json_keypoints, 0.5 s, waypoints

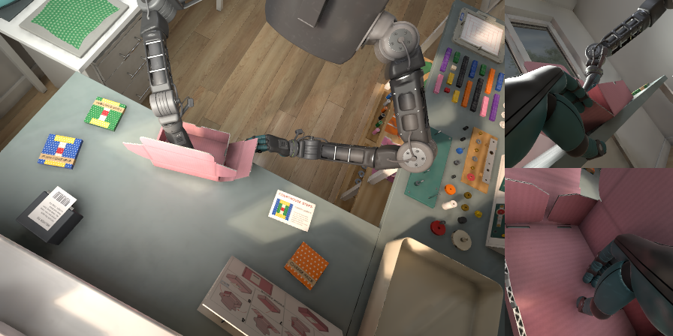R 537 -140 797, 1 0 -100, 51 86 1, 23, tips 16 29 123, 20 66 125, 4 68 125, -13 70 121. L 376 31 800, 49 -68 -55, -31 46 -83, 54, tips 15 -12 125, 21 -82 126, 4 -81 125, -12 -82 122. Base. Camera 831 167 1814, -36 -8 -93, -53 84 13
{"right": {"points": [535.1, -140.2, 917.0, 525.8, -158.5, 796.8, 547.7, -121.3, 797.2], "thumb": [15.6, 28.8, 123.3], "index": [20.0, 66.3, 124.8], "middle": [4.0, 67.8, 125.1], "ring": [-12.8, 69.8, 121.3]}, "left": {"points": [317.6, 112.0, 866.0, 364.3, 47.9, 768.5, 387.4, 13.8, 830.5], "thumb": [15.2, -11.8, 124.7], "index": [20.9, -81.6, 125.6], "middle": [4.1, -80.8, 125.3], "ring": [-12.2, -82.4, 121.8]}, "base": [0.0, 0.0, 0.000]}

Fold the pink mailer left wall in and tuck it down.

{"right": {"points": [530.0, -140.7, 903.3, 517.9, -162.9, 783.5, 542.3, -120.7, 783.1], "thumb": [14.6, 24.8, 124.3], "index": [20.5, 68.2, 125.5], "middle": [4.0, 68.6, 125.5], "ring": [-12.9, 69.9, 121.2]}, "left": {"points": [367.6, 99.9, 901.4, 409.4, 34.2, 802.7, 431.0, -2.2, 864.5], "thumb": [15.2, -12.3, 124.7], "index": [20.9, -81.2, 125.6], "middle": [3.4, -83.0, 125.4], "ring": [-13.1, -82.1, 121.7]}, "base": [0.5, -0.3, -0.001]}
